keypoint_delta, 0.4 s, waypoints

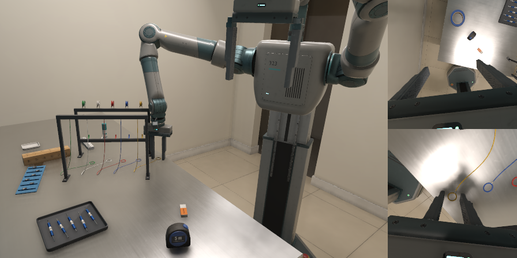R -155 605 1252, 0 100 0, -99 0 17, 42. L 149 104 644, 0 100 0, -85 0 53, 128. Base. Camera 617, 1 34 94, 100 -3 0

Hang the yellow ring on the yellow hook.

R499503500480501504523501497 L499500500501501500501501500 B500500500
